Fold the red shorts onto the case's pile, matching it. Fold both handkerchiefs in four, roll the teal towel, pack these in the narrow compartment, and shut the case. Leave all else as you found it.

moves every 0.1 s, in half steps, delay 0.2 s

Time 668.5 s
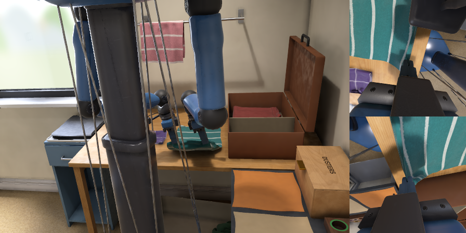C523 R524667564527596499515496599003e525600487 L488667571519598501484504401002e406600534

hold
R499508493 L499508493
R497518487498500501500 L497518487498500501500
R497520484 L496522483
R497520484498500501500 L496520483497500500500
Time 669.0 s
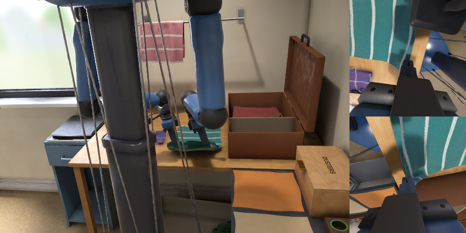C523 R524668563527596499515497599003e525600487 L488668569519598500484503401002e406600534

R497522484 L497520484
R496520485498500501500 L497522484497500500500
R496520485 L497522484
R497520484497500500500 L497520484
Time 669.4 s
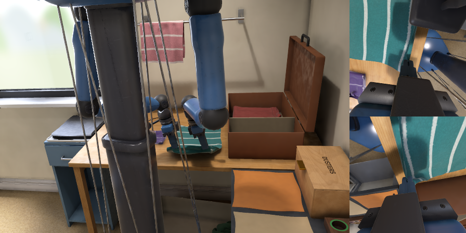C523 R523673560526596498515498599003e526600485 L487673566519598499484502401002e405600534

R498520486 L497520484498500501500
R498520486498500501500 L497520484
R497522487 L497520487497500500500
R498522488498500501500 L498520488
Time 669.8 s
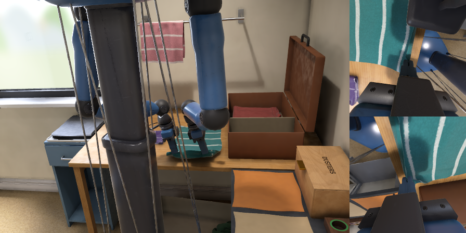C523 R522678557526596497515499599003e527600484 L487678562519598498484501401002e404600535

R500520490 L498520491
R498520491 L498520491
R498520491 L498520491
R499518493 L499518493
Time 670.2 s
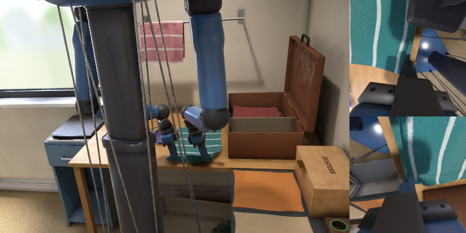C523 R522683554525597496515500599003e527600484 L486683560519598497484500401002e404600535

R501512494 L499512496
L500504497
hold
hold
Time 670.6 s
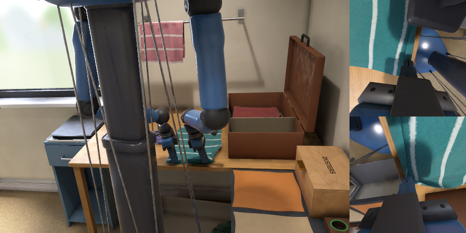C523 R522686553525597496515500599003e527600484 L486686559519598497484500401002e404600536

hold
R501500502500502500512
R501502504499502498522
R501502507
R501502507500500500531
R502500509
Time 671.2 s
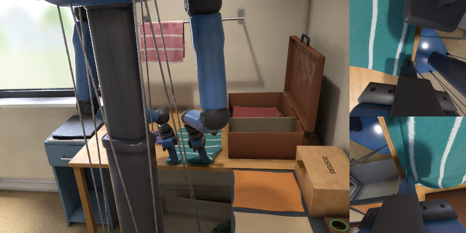C523 R522686554526597496516500599003e527600485 L486686559519598497484500401002e404600536

R504500507500500500511
R511500504
R520502502
R524502501
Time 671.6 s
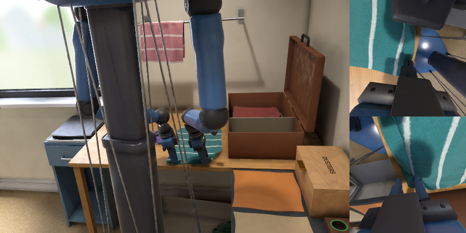C523 R523686555526597495516500599035e526600486 L486686559519598497484500401002e404600536

R523502499
R522500498
R523500496
R523500496
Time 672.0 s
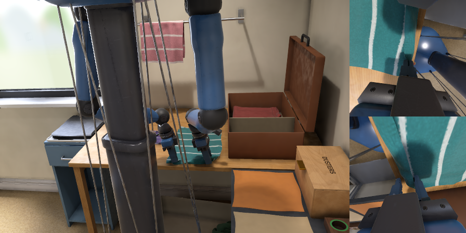C523 R528687555525597495516500599035e524600485 L486686559519598497484500401002e404600536

R522498495
R522498495
R523500496
R523500496
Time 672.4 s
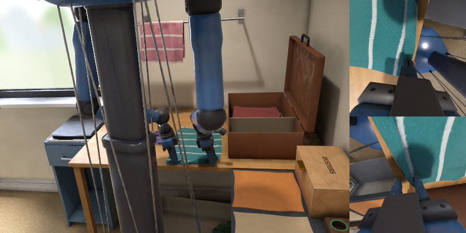C523 R533686555525597496516500599035e523600483 L486686559519598497484500401002e404600536

R520498496
R509486495
R499472496
R493466495
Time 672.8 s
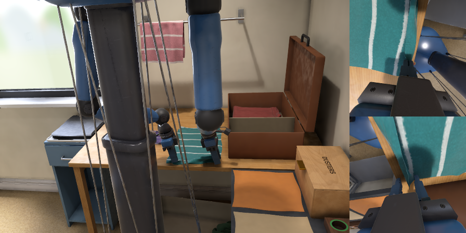C523 R537686554525597495516500599035e522599482 L486686559519598497484500401002e404600536

R491470495500500500503
R482478497
R474484500500500500504
R470488499
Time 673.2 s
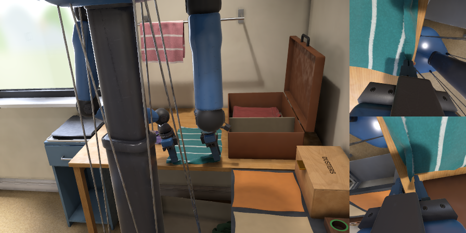C523 R535679553525597496516500599035e523598479 L486686559519598497484500401002e404600536

R469488500
R469490500
R470490499
R483494498
